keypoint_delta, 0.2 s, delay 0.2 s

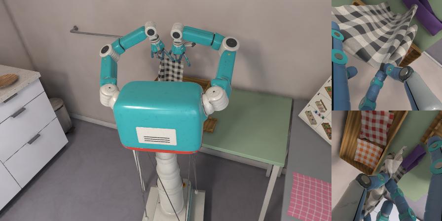R 18 730 1394, 0 96 28, -66 21 -72, 0, tips 0 -5 123, 75 0 122, 0 5 121, -76 0 122. L -87 729 1435, 20 96 19, -52 27 -81, 0, tips 0 2 123, 83 0 119, 0 -7 125, -75 0 122. Base. Camera 1095, -6 62 78, 100 9 0

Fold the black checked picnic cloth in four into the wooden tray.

R500500501t500519487i500500500m500476482r500500500 L500500501t500479484i502500498m500531474r500500500 B500500500
